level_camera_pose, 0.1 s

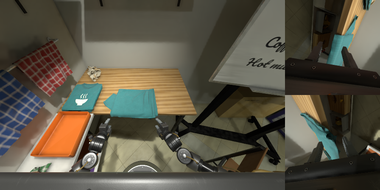R 116 717 329, -34 47 82, 1 87 -49, 55. L -266 717 328, -1 50 87, 0 -87 50, 54. Base. Head 0 49. Camera 734, 0 75 66, 100 0 0
R529679332466547582501587451055 L433679332499550587500413550054 B500500500 E500500

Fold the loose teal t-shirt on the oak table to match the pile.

R528680334470541586504591458052 L433680335499548588500412548058
